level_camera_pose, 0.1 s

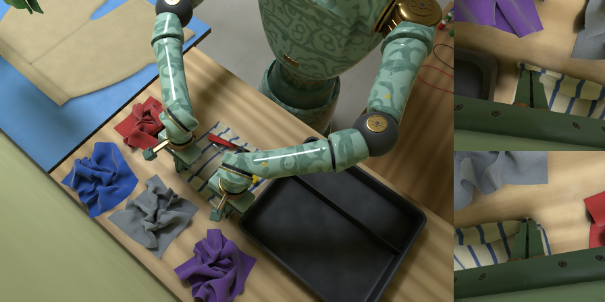R -117 910 364, -9 99 -14, -76 3 65, 2. L 12 908 244, -10 99 -13, -76 1 65, 2. Base. Camera 933, 1 91 41, 100 -1 0
R471727341491599486424503565002 L503727311490599487424501565002 B500500500

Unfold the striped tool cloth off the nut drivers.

R470729341489598484424503565000 L503728311488598484424501565000
